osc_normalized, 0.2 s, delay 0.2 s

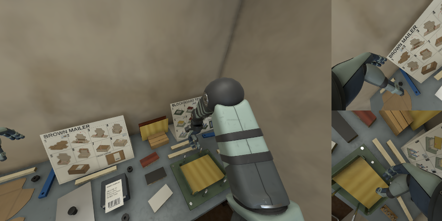R 423 -341 162, -70 -1 -71, 71 2 -70, 34, tips 13 16 105, 20 62 105, 6 62 105, -8 34 56. L 581 403 359, 0 0 -100, -100 0 0, 81, tips 13 10 103, 18 -89 104, 3 -89 105, -11 -90 102. Base. Head -22 37. Camera 135 -35 717, 74 -30 -61, -38 -93 0

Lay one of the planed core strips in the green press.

[0.004, 0.007, -0.002, 0.000, 0.000, 0.000, 0.17, 0.000, 0.000, 0.000, 0.000, 0.000, 0.000, 0.000, 0.000, 0.000, 0.000, 0.000, 0.000, 0.003, 0.004, -0.003, 0.000, 0.000, 0.000, -1.00, 0.000, 0.000, 0.000, 0.000, 0.000, 0.000, 0.000, 0.000, 0.000, 0.000, 0.000, 0.000, 0.033, 0.145, 0.032, 0.000, 0.000]
